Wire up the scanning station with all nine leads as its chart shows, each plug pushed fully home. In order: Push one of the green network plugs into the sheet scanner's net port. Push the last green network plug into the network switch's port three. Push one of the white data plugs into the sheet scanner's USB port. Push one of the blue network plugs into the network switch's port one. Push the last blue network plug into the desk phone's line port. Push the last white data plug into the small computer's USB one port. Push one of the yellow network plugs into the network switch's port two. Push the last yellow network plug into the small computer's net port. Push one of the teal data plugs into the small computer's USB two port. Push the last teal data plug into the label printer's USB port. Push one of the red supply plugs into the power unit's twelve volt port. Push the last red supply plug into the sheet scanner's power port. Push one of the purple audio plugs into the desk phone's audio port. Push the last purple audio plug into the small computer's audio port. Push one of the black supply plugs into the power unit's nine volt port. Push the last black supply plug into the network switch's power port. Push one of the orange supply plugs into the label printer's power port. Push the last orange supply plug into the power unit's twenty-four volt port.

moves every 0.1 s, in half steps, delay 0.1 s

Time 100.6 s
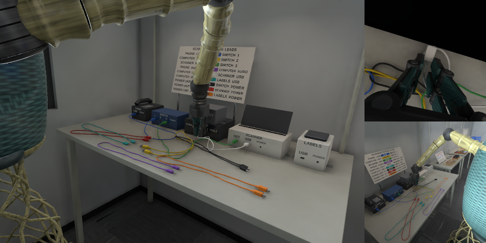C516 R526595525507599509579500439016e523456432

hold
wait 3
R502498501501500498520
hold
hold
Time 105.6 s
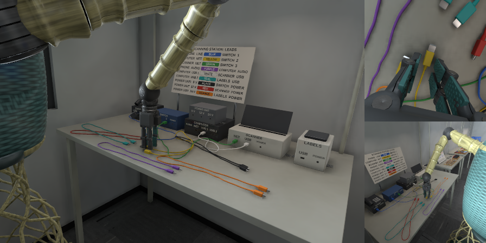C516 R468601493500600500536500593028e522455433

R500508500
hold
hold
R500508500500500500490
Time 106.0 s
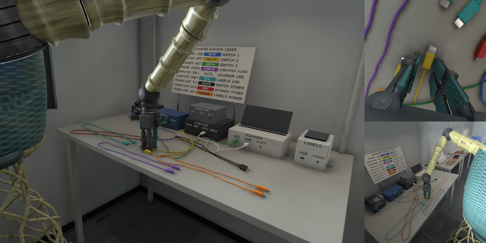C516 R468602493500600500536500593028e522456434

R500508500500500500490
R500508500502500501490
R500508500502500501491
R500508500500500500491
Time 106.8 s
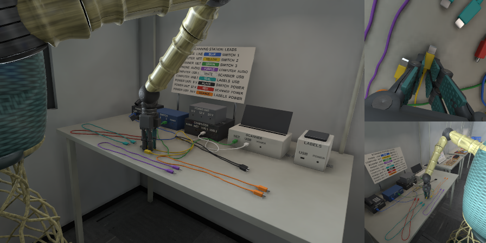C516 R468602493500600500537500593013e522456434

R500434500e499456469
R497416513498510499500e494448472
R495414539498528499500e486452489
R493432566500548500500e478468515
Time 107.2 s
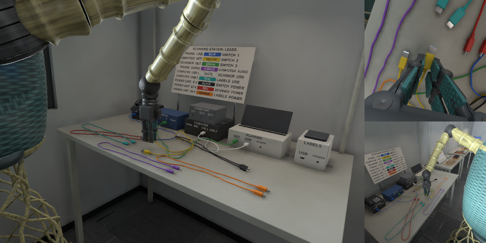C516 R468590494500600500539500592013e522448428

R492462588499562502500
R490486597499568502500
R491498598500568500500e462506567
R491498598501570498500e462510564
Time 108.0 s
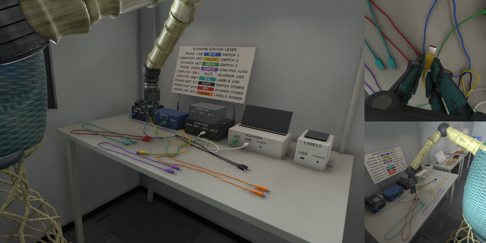C516 R465581532500600499598501521013e507446450

R491500595501568498500
R492504593503568500500
R494510595503566500500
R496524586502558501500e455540556
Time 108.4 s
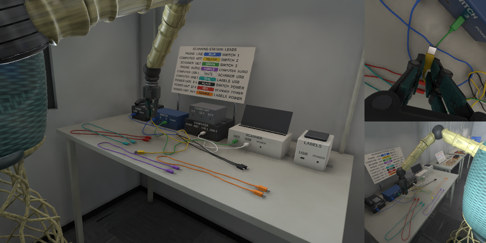C516 R463581553500600499595500470013e496450464

R501540570500544500500e467552548
R507550549501526498500e477550535
R509550527503512500500e489544524
R507542513e497536513
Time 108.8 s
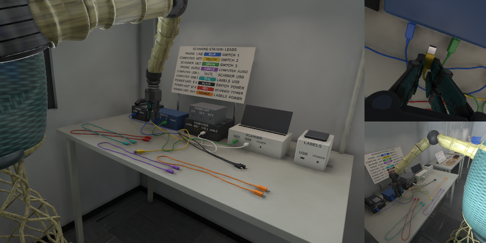C516 R464589568500600499580499440013e488460475

R506528505
R503516502
hold
hold
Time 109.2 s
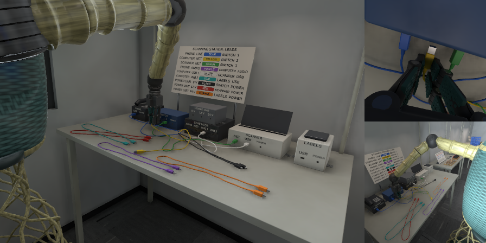C516 R465595570499600500579500439013e487466477

hold
hold
R502500501
R503498502
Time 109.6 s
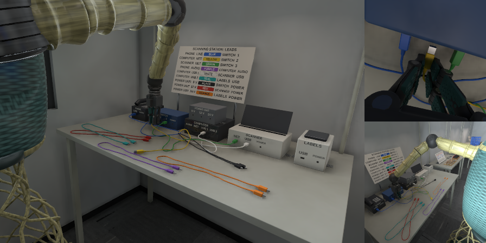C516 R465595570500600500579500439013e487466477

R505498504
R505500507
R507500511
R508500512
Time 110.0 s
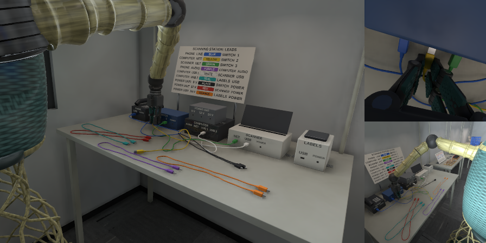C516 R466595571500600500579500439013e487466477

R508500512
R510498513
R513498516
R513500516
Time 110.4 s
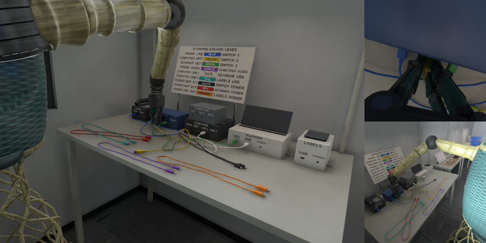C516 R467595573499600499579500439013e487468478

hold
hold
R503500502
R501500498
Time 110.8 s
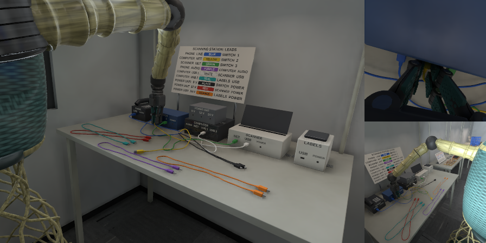C516 R468595574499600499579500439013e487469478

hold
hold
R501498498501500498522
hold
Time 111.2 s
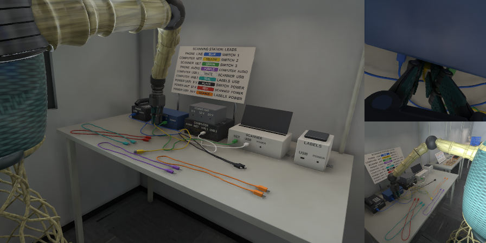C516 R468595574499600500579500439013e487469478

hold
R498500499
R498498499
R498488499
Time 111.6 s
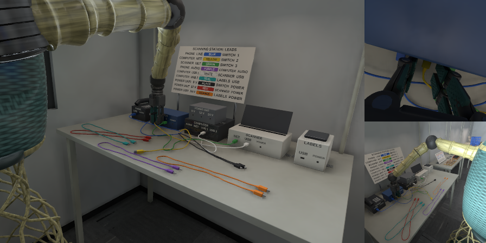C516 R468595574500600500579500439036e487468478

R497472498e506486492
R492454488500498500500
R486444473500492500500
R483450448500470500500
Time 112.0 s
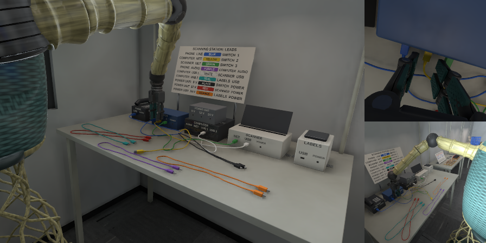C516 R467588572500600500580500440036e488464476

R486466428501448498500e539452451
R493484418501436498500e548466446
R498498416503430500500e551478446
R496502418503426500500e552484444
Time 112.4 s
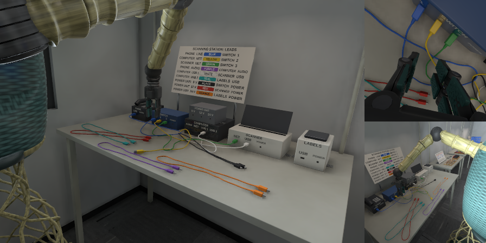C516 R465582557501600502597500475036e494453467

R495502417503426500500e550488443
R498502416503428500500e549492442
R498502416502428501500e550498440
R496500418502428501500e550504440
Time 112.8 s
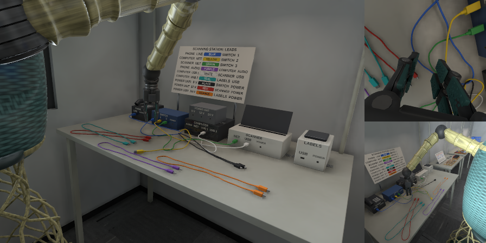C516 R464583539499600505595499530036e505449454

R496502418502428501500
R496502418503428502500
R496502418502428504500e545510436
R498502416500426503500e545518436
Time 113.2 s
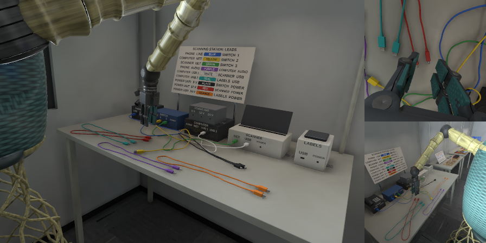C516 R463583521495600506566499575036e515449441

R498504416500426503500e541518438
R496502418500428503500e536512439
R496502418499428504500e530512442
R497502421498432503500e527510447
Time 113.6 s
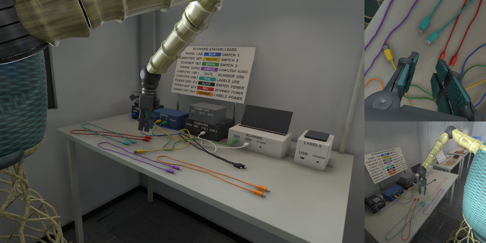C516 R462583503490599503517499599036e524452427

R497502426498436503500e525512453
R497500439499446502500
R497500452499458502500
R498500468499472502500
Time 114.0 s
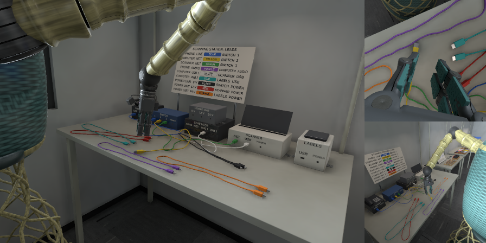C516 R462583488488599497473499596036e529454417

R498500480499482502500
hold
hold
R500500500
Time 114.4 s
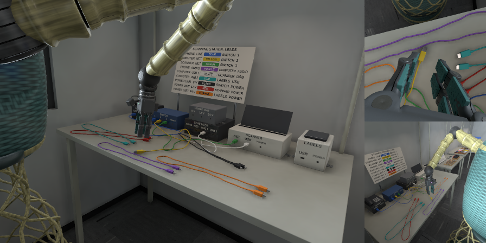C516 R461583484487599495462499592036e530454414

hold
R500502500500500500497
R503512500500502500500
R510524497498504499500e504516501
R518540497500506500500e508528499
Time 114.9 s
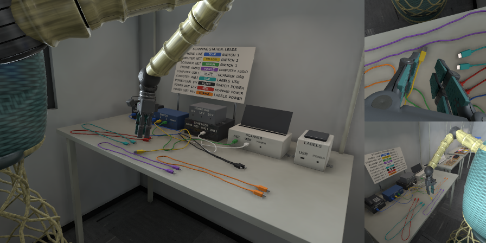C516 R462585484487599495463500593033e530454414

R521550496500508500500e510534500
R515548497500506500500
R507542498500504500500
R503534500
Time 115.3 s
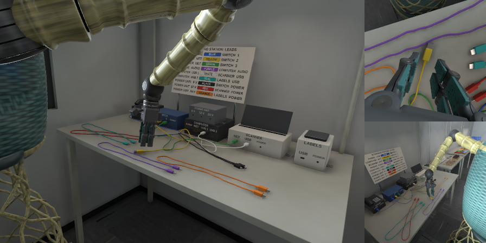C516 R465594483487599495467500594033e532461415

R500530500
R500524500
R499518502e502516507
R497510500
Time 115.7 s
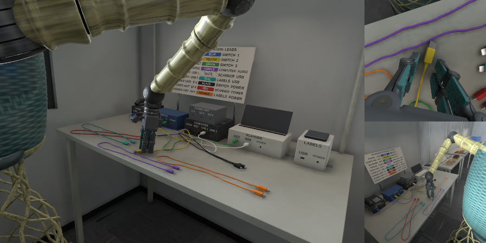C516 R466601483487599495468500595033e532464418

hold
hold
R497506500502500501490
R497506500500500503490
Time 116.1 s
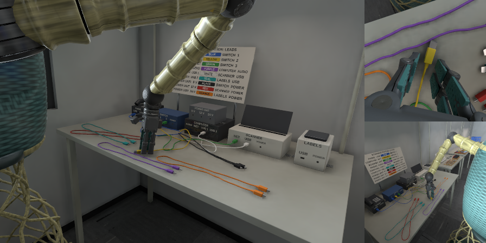C516 R466601483488599495468500595033e532465418

R497506500500500503490
R499506502500500503477
hold
hold
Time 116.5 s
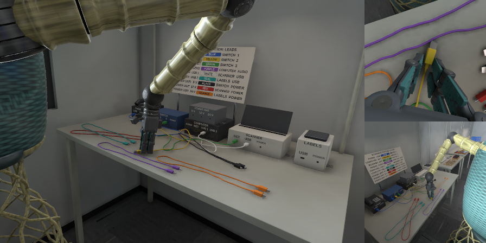C516 R466602483488599495468501595014e532465418

hold
hold
R500504503
R503496505
R511486506
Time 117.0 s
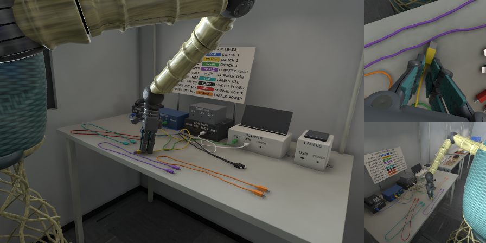C516 R466601483487599495468500595014e532465418

R518474507
R519466508
R515472507e503486480
R509482505e502494488
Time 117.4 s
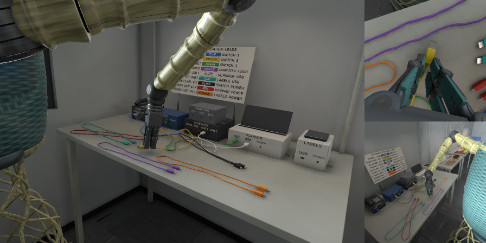C516 R470596485487599496468500595014e532462415

R504494501e501498496
Re500498500
hold
hold
R500486500
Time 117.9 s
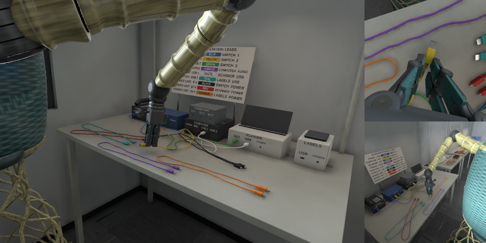C516 R470595485487599496468500595014e533461413

R500472503501502498500
R505454517500514500500e497476488
R513444536498530499500e496474489
R522454559500550500500
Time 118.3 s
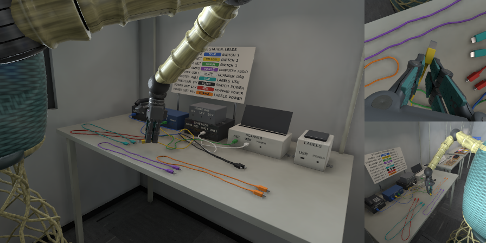C516 R471589486487599497472500596014e532458411

R527472575500564500500
R529486582500570500500e485492534
R531496580500572500500e486498537
R532500572502572501500e485494534
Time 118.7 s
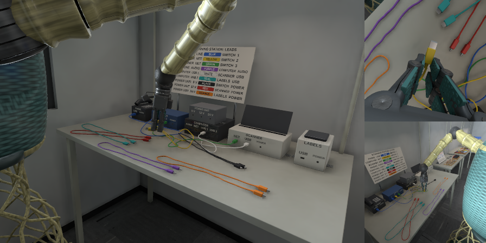C516 R477582501487599501515501599014e530454415

R534500560503572500500e484486530
R536500551501572498500e484486526
R538500543500570500500e484484523
R539500534500570500500e484480520
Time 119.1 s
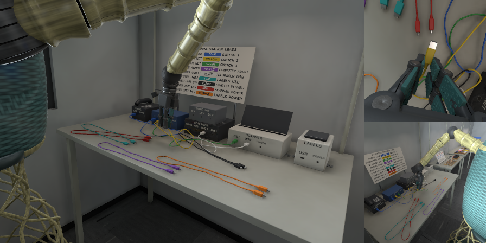C516 R484582515490599508564500576014e526452422

R540498527501572498500e482476519
R541498522501572498500e481476521
R541498520500570500500e479472519
R543500514500570500500e478474521
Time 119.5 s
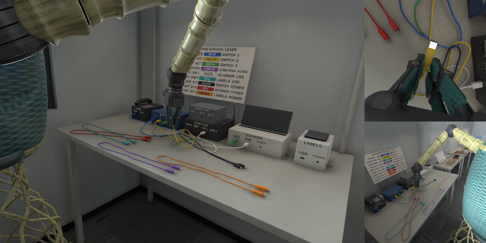C516 R493582521495599512594500533013e523448426

R544502512500572500500e478476521
R543504514500572500500e476480527
R543510514498572499500e477486533
R543522516498566499500
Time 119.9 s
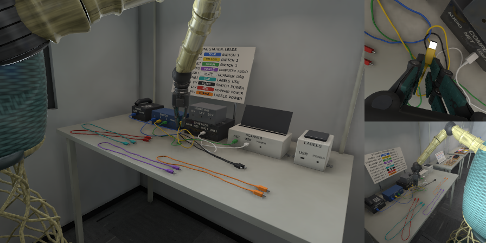C516 R503583524502599513598501480013e518443431

R543532519500558500500
R533542519500540500500
R522544515501520498500
R510534510501508498500e498524519
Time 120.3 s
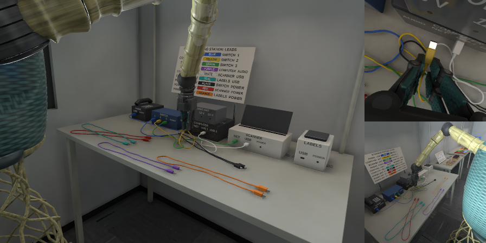C516 R511589528507599510581500442013e515446439

R505520507
R502508504
hold
hold
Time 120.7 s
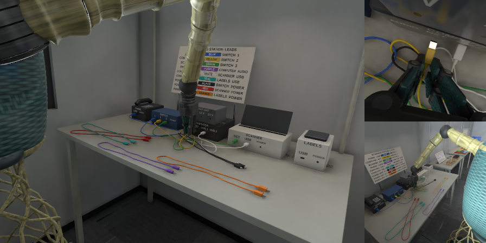C516 R513595530508599510579500439013e515450442

hold
R502498501
R502498504
R502500507
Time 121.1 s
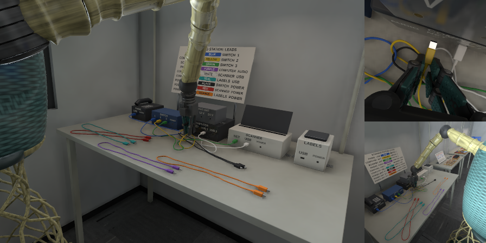C516 R513594530508599510579500439013e514450442

R504500508
R507500511501500498500
R508500512
R508502512504500498500
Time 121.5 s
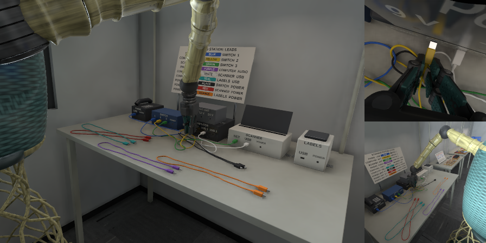C516 R514595532508599510579500439013e514450443

R510500513505500497500
R512500514
R512498514
R512498514
